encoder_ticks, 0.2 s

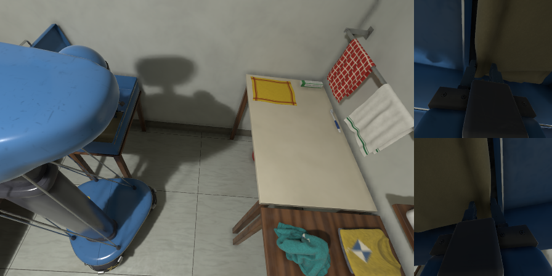R joints -20 36 34 -1 -68 -62, 581 -38 78, 3 -1 -100, 99 -13 3, 34. L joints -11 35 35 -9 -68 -83, 604 143 78, 5 13 -99, -99 13 -4, 34. Torso joints 558. Base. Camera -433 -483 1215, 57 -13 -81, -9 -99 10
1820,2452,2433,2034,1277,1342,34,1919,2442,2447,1948,1270,1106,34,558,0,0,2048

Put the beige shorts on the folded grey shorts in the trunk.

1821,2421,2539,2035,1202,1339,34,1919,2410,2553,1952,1197,1094,34,558,0,0,2048
